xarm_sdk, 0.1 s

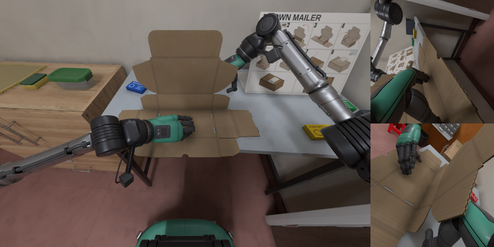R 602 -135 61, 0 -6 -100, 1 100 -6, 31, tips 16 16 107, 15 81 109, 6 44 74, -10 40 66, -22 39 60. L 459 39 8, 68 -3 -73, 2 100 -3, 96, tips 8 10 123, 14 -108 123, 3 -105 125, -12 -107 121, -28 -104 102. Base. Head 0 34. Camera 206 1 358, 63 0 -77, 0 -100 0
right.set_servo_cartesian([601.6, -134.7, 60.5, -176.5, 0.2, 179.6])
right.set_gripper_position(277)
right.move_thumb(15.5, 15.7, 107.1)
right.move_index(15.3, 80.5, 109.5)
right.move_middle(6.2, 43.6, 74.1)
right.move_ring(-9.7, 40.2, 66.1)
right.move_little(-21.6, 39.0, 59.6)
left.set_servo_cartesian([459.0, 38.5, 8.0, -177.9, 43.1, -179.6])
left.set_gripper_position(850)
left.move_thumb(7.7, 10.1, 122.8)
left.move_index(13.8, -108.0, 122.6)
left.move_middle(3.0, -105.2, 125.3)
left.move_ring(-12.5, -107.2, 121.5)
left.move_little(-27.9, -104.3, 102.2)
base.move(0.0, 0.0, 0.0)
head.move(-0.1, 34.4)

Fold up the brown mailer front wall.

right.set_servo_cartesian([621.6, -156.6, 58.4, -176.2, 0.6, 179.0])
right.set_gripper_position(279)
right.move_index(15.8, 78.9, 108.0)
right.move_middle(6.5, 43.6, 74.8)
right.move_ring(-9.6, 40.3, 66.6)
right.move_little(-21.2, 39.0, 59.9)
left.set_servo_cartesian([461.1, 40.3, -4.9, -180.5, 41.9, -180.9])
left.move_thumb(14.7, 11.9, 123.8)
left.move_index(20.6, -104.8, 124.8)
left.move_middle(4.5, -105.7, 125.2)
left.move_ring(-12.4, -107.1, 121.5)
left.move_little(-27.9, -104.5, 102.2)
